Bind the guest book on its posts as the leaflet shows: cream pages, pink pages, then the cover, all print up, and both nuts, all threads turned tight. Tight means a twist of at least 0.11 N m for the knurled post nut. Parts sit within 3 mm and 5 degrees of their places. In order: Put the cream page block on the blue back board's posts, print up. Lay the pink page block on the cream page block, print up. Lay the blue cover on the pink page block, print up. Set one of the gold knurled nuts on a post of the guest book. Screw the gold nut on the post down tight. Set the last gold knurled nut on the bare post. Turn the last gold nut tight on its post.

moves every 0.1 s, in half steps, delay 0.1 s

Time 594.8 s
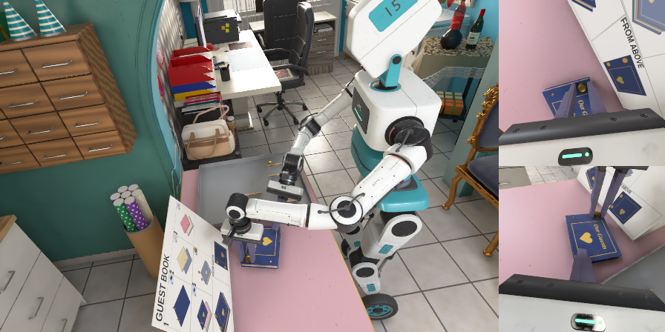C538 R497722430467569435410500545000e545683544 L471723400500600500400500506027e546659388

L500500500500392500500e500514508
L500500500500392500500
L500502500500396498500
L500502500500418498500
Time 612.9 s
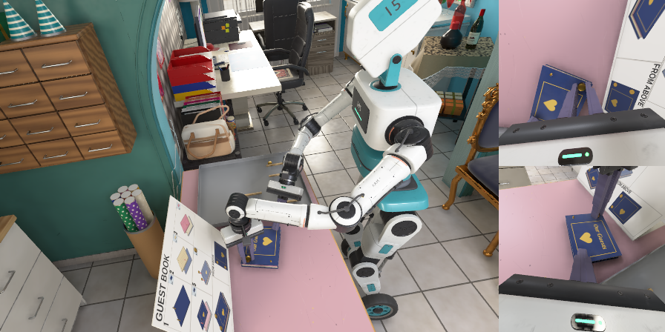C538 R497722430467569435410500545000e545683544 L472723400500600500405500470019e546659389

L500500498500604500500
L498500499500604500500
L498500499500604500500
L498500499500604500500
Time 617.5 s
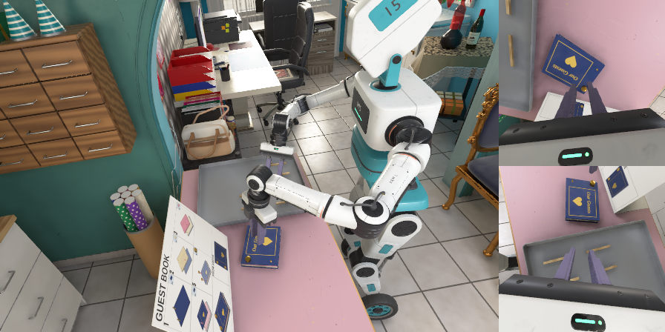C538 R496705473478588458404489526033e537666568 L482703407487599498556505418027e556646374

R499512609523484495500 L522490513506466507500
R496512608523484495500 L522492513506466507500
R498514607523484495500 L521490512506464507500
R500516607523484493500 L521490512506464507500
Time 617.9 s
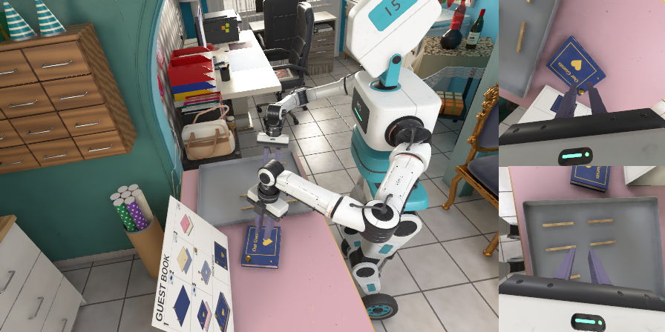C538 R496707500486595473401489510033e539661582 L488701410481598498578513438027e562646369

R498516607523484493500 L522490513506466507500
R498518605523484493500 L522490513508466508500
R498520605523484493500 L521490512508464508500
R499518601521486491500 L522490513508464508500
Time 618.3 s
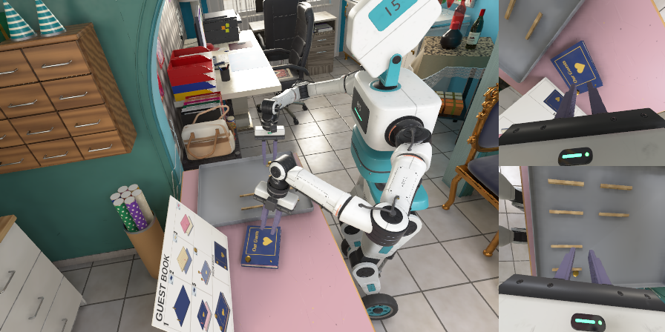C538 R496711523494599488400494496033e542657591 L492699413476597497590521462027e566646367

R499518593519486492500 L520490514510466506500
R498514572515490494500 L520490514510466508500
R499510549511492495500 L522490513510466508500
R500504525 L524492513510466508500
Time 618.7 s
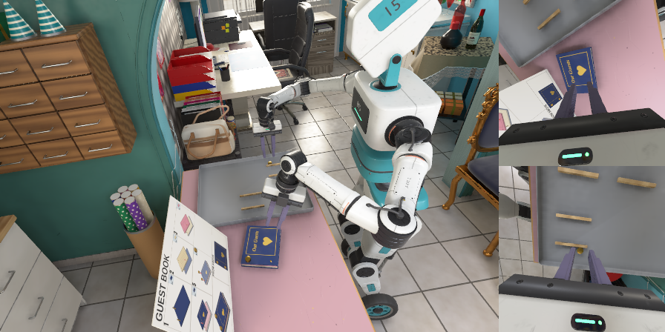C538 R496714538499600498401499488033e545656596 L496697415471596497595528485027e568646365

R500502508 L522492513510466508500
L519490512510466508500
L521488512512466507500
L522490513512466507500
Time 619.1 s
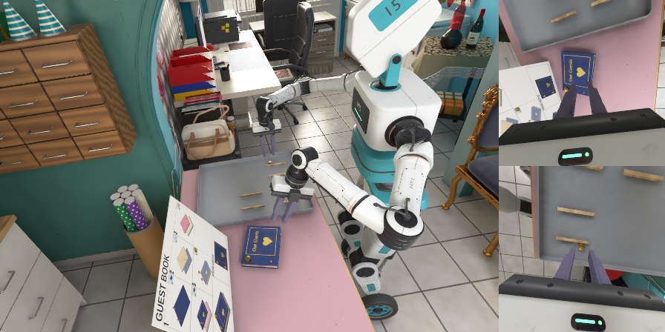C538 R496714540500600499401500487033e545655596 L501694418466594496593534512027e571646364

L522490513512468507500
L519490512512468507500
L519490510512470507500
L516494509510476506500
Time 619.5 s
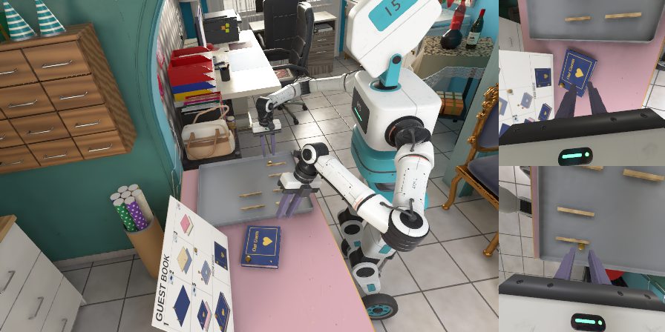C538 R496714540500600499401500487033e545655596 L506692421461592496585537537027e573645363

L512496506507484504500
L505498503
hold
hold
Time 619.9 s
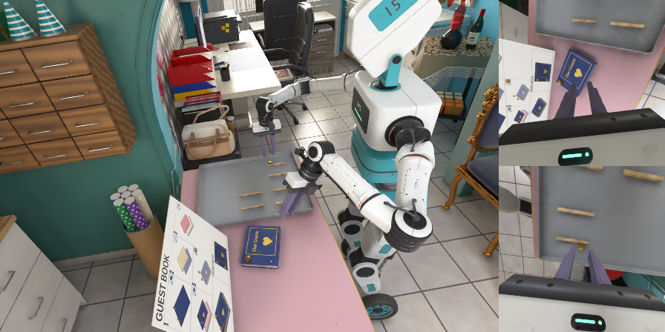C538 R496714540500600499401500487033e545655596 L508691422459591496580538547027e575645362

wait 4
R500520500
R500542502
R500550502
R500544502
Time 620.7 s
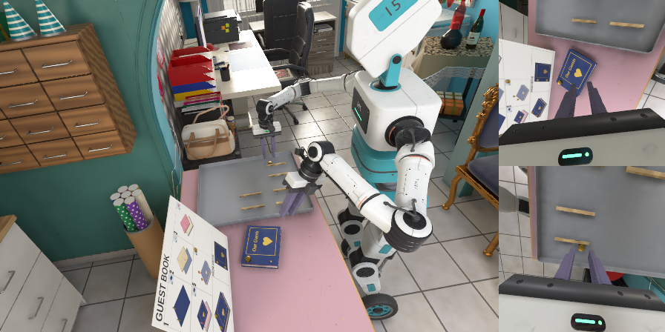C538 R496719540500600499401500487033e546657596 L508691422459591496580538547027e574645362

R500538500
R500532500
R500518500
R500506500
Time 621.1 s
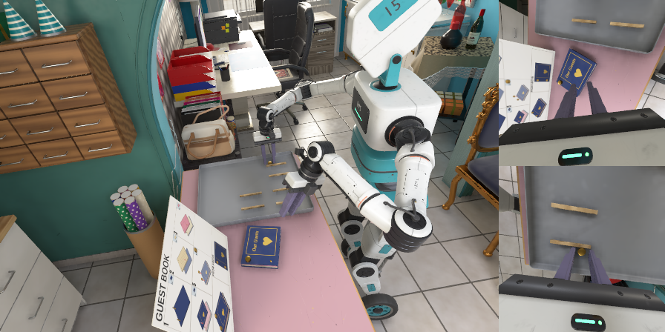C538 R496727540500600499401500487033e547661596 L508691422459591496580538547027e574645362

hold
R500500500502500500480
hold
hold
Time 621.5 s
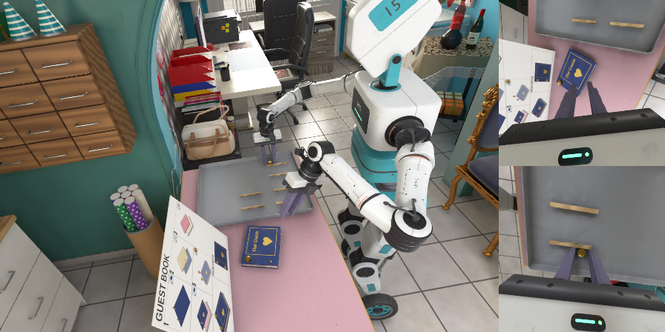C538 R496728540500600500401500487033e546661596 L508691422459591496580538547027e574645362

hold
hold
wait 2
R500498500500500500492
hold
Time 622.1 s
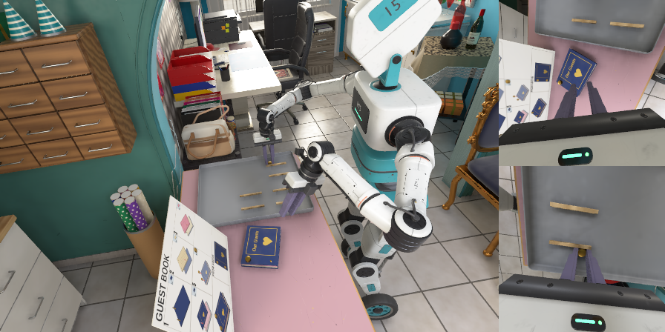C538 R496728540500600500401500487019e546661596 L508691422459591496580538547027e574645362

hold
hold
R500478500
R500456500
R497438495498498500500
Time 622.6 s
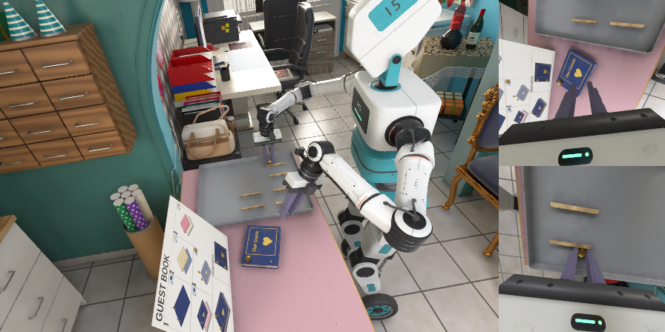C538 R496726540500600500401500487019e546660596 L508691422459591496580538547027e574645362

R493430489500494500500
R483432479500484500500
R471440466500474500500
R465458457500468500500
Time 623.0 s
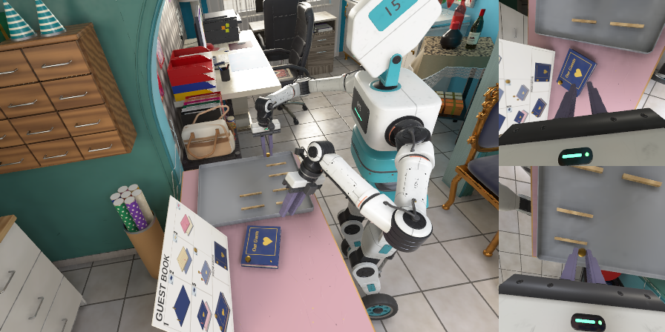C538 R494712538500600500402500481019e543654594 L508691422459591496580538547027e574645362

R462476453502466500500
R460492454500466500500
R460504454500466502500
R460512454500466502500
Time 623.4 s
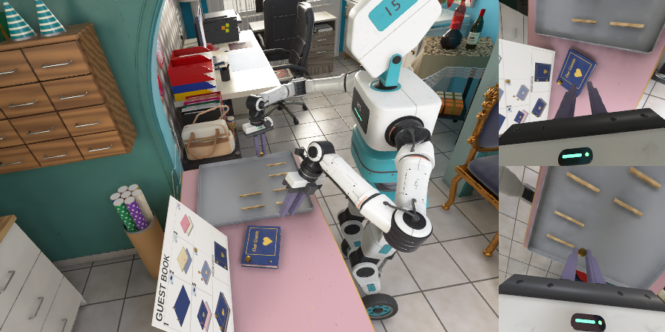C538 R486706528501600500410501457019e536650582 L508691422459591496580538547027e574645362

R460518452500466502500
R460522452499466502500
R462526453499466502500
R463528455499468502500
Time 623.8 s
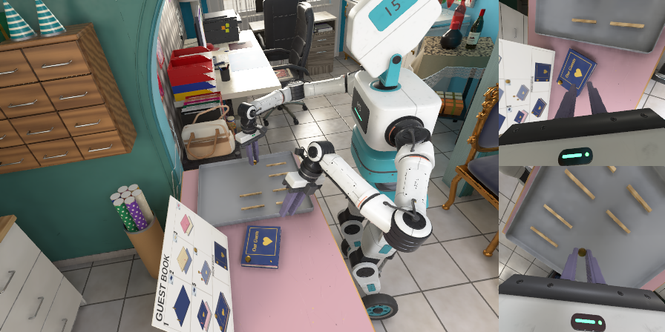C538 R477709518501600500424501435019e532649569 L508691422459591496580538547027e574645362

R466528459500470502500
R472524468500476502500
R480518478500484502500
R489508490
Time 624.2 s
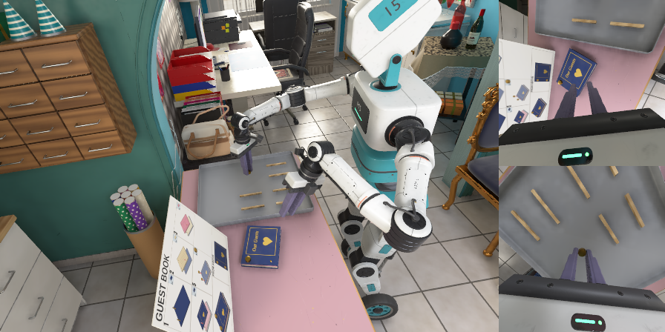C538 R470715509501600500440500420019e530649554 L508691422459591496580538547027e574645362

R497502497
hold
hold
B499500501
R500500500500498500500 B497500509
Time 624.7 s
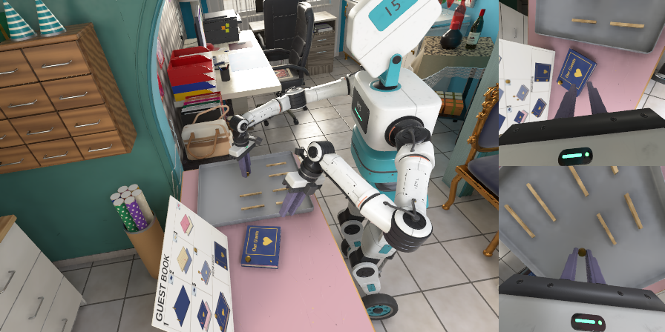C538 R469716508500600500442500418019e530649551 L508691422459591496580538547027e574645362

B492500523
R501498498 L501498498500498500500 B486500540
R503498495500500500500 L503498497 B481499553
B478499563
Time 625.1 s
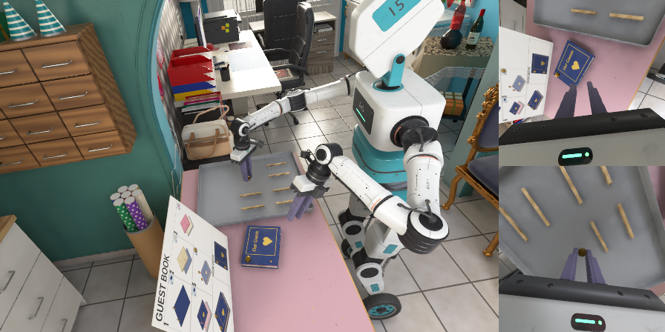C538 R471717498500600500448500414019e530649545 L516691415460591493576538552027e586645360

R500498498 L502500500 B477498567
B477498567
R500500500 B479499562
B482499553
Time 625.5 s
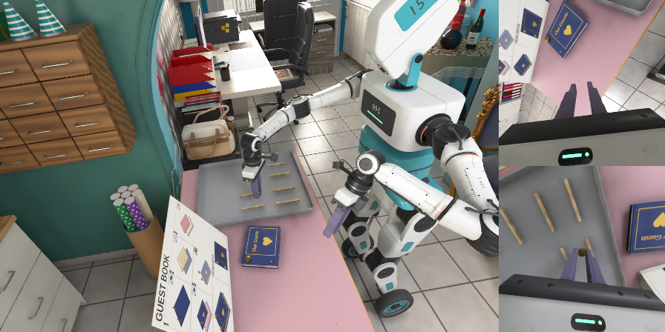C538 R483716469500600500466500406019e532648527 L543691396462591485564538567027e623645357

L498500500 B486499540
R497502503 B491500525
L497500503 B499500511
R499502502 B510500513
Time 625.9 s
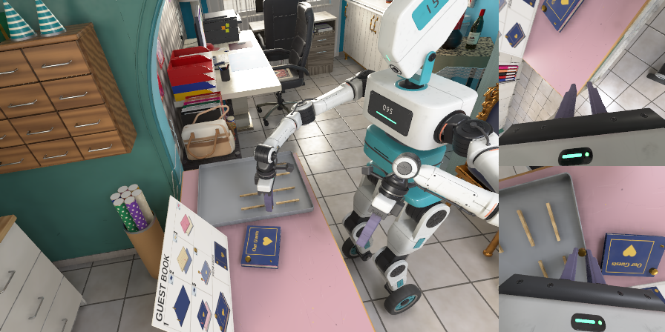C538 R494716452500600500479500402019e534648515 L563691388464591480555538574027e647645359

R498502500 B522501529
B533502547
R501500494 B541502558
L501502496 B543502562
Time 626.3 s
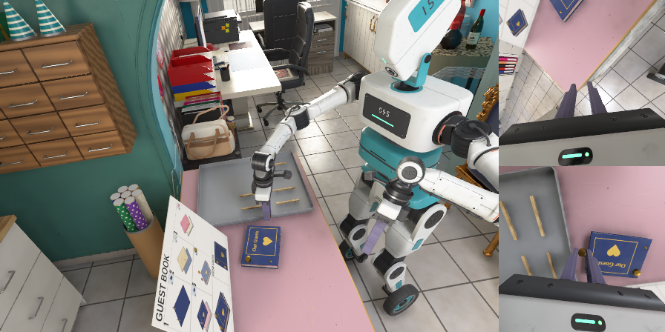C538 R490716438500600500486500401019e525649505 L564691379466591477549538578027e650645356

B541502559
B534502549
B523501534
L501498504 B509500515
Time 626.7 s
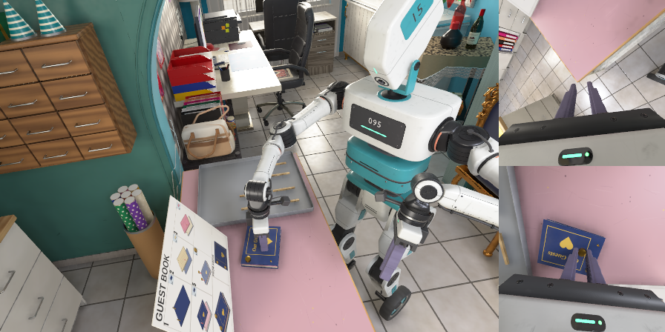C538 R487717405500600500504500400019e510648476 L570691360470591472535538586027e659645353

R499498506 L499496504
L499496504
R500500500
hold
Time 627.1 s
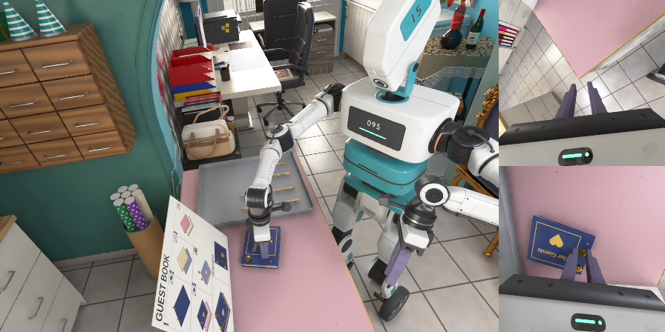C538 R487716401500600500506500400019e508649473 L571691358471591471532538587027e660645353

hold
hold
hold
hold
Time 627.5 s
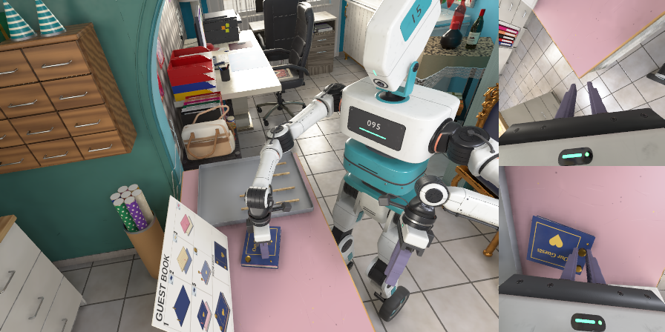C538 R487716401500600500506500400019e508649473 L571691358471591471532538587027e660645353

hold
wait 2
R508508492
R517516486
R519518483
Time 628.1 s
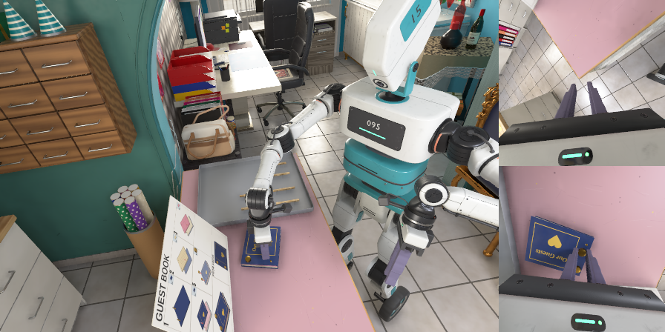C538 R489718399500600500506500400019e510649471 L571691358471591471532538587027e660645353

R515514486
R508514492
R501514498
R498514500
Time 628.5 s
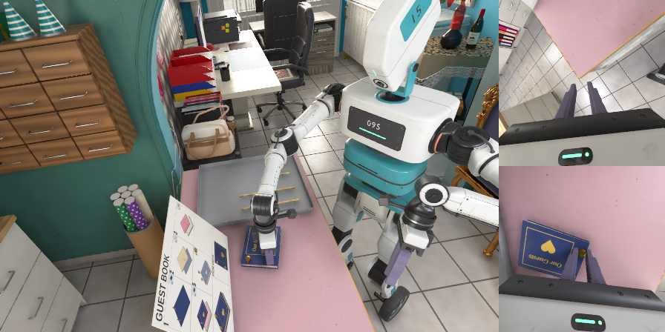C538 R491721397500600500506500400019e512650469 L571691358471591471532538587027e660645353

R500512500
R500508500
hold
hold
R500502500500500500510
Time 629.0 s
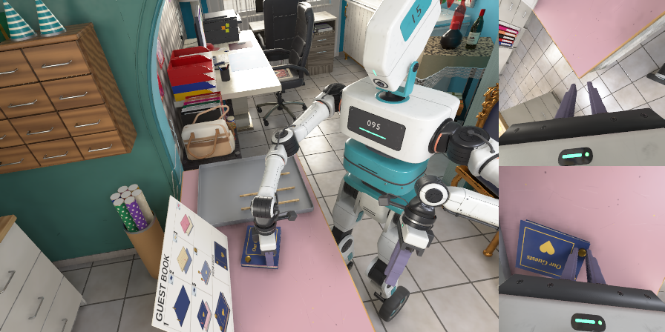C538 R491723397500600500506500400019e512651469 L571691358471591471532538587027e660645353

R500502500500500500508
hold
hold
hold
R500500500
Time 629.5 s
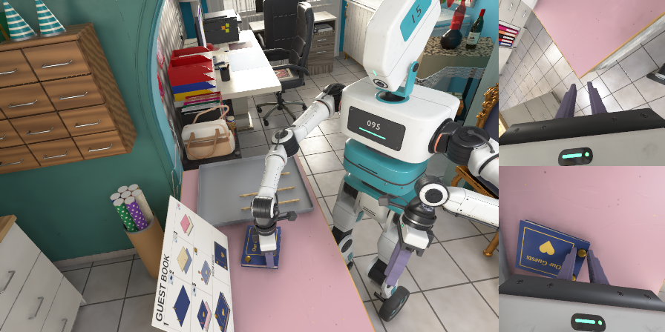C538 R491723397500600500506500400027e512651469 L571691358471591471532538587027e660645353

R502500500500494500500
R504500499500482500500
R504500501500474500500
R502500501500472500500
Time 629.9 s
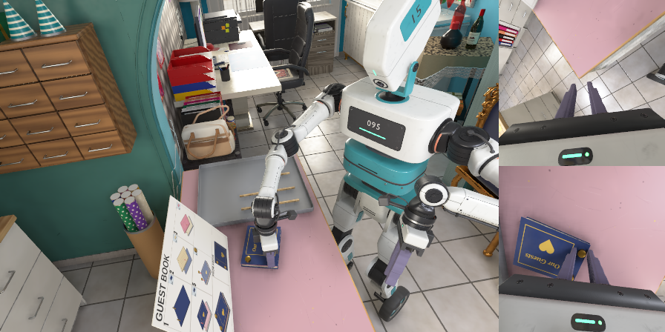C538 R491723397500600500518500402027e512651469 L571691357471591471532538587027e660645353

R500500500500480500500
R500498498500490500500
hold
hold
